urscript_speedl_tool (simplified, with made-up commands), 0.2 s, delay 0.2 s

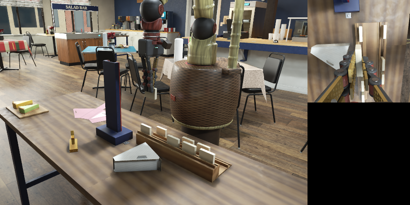R -8 238 892, 0 100 0, 70 0 72, 11. Base. Camera 511, 0 32 95, 100 -1 0

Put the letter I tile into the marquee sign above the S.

speedl(in_tool([0.099, -0.020, -0.213, 0.00, 0.00, 0.00]), a=5)
rq_move(255)
set_base([0.000, 0.000, 0.00])
